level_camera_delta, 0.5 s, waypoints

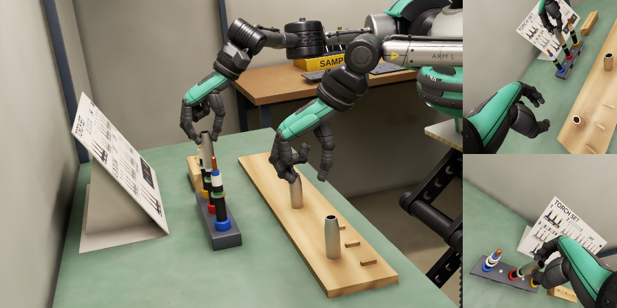R -95 332 1107, -3 100 2, -100 -3 -4, 17, tips 15 31 124, 24 63 125, 7 63 125, -10 43 56, -22 42 51. L 83 340 851, 0 100 -1, 95 -1 -31, 34, tips 15 -22 124, 24 -71 125, 6 -71 125, -10 -40 66, -21 -39 59. Base. Camera 519, -4 32 95, 99 12 0

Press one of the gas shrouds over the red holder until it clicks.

R499509501500467500485t503521492i498488496m499489495r500499500l500500500 L500500500500500500501t500500500i500500500m500500500r500499499l500500499 B500500500
